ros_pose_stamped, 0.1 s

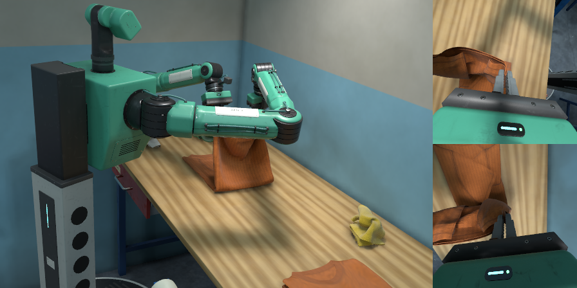R 623 -273 1059, 17 6 -98, 91 -40 14, 6. L 468 -194 1062, -21 -49 -85, -92 39 0, 6. Base. Camera -954 -1308 1696, 73 58 -37, 64 -77 6
right_pose: {position: {x: 0.6234, y: -0.2728, z: 1.0591}, orientation: {x: 0.831, y: 0.549, z: 0.090, w: 0.022}}
right_gripper: {position: 0.0056}
left_pose: {position: {x: 0.4681, y: -0.1944, z: 1.0620}, orientation: {x: 0.529, y: -0.802, z: 0.153, w: 0.231}}
left_gripper: {position: 0.0063}
base: {forward: 0.0000, left: 0.0000, turn_left: 0.000}

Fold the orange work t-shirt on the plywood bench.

right_pose: {position: {x: 0.6173, y: -0.2878, z: 1.0600}, orientation: {x: 0.835, y: 0.542, z: 0.090, w: 0.022}}
right_gripper: {position: 0.0072}
left_pose: {position: {x: 0.4631, y: -0.2065, z: 1.0621}, orientation: {x: 0.526, y: -0.804, z: 0.151, w: 0.232}}
left_gripper: {position: 0.0076}
base: {forward: 0.0019, left: 0.0063, turn_left: 0.013}
